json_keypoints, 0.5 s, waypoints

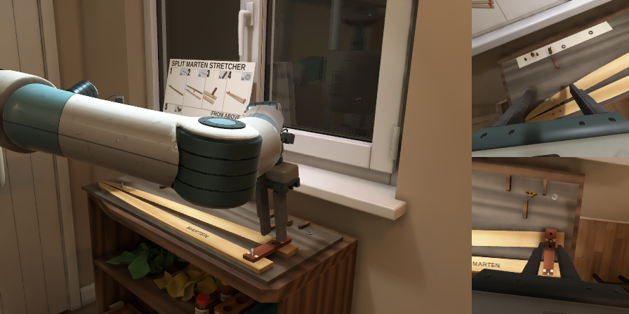R 540 -478 63, 13 -3 -99, -4 -100 3, 35. L 533 111 92, 45 -12 -88, -27 -96 0, 99. Base. Camera -118 -1000 453, 69 68 -25, 70 -71 1
{"right": {"points": [524.4, -474.6, 181.4, 541.5, -450.9, 61.9, 539.2, -505.9, 63.3]}, "left": {"points": [479.0, 126.1, 198.2, 517.6, 53.8, 92.2, 549.2, 168.5, 92.4]}, "base": [0.0, 0.0, 0.000]}

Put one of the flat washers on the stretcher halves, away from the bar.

{"right": {"points": [612.5, -430.7, 180.1, 663.6, -454.0, 71.5, 632.6, -487.9, 74.0]}, "left": {"points": [573.2, 53.4, 185.6, 620.0, 11.3, 79.5, 635.0, 66.7, 79.6]}, "base": [0.2, 0.0, -0.001]}
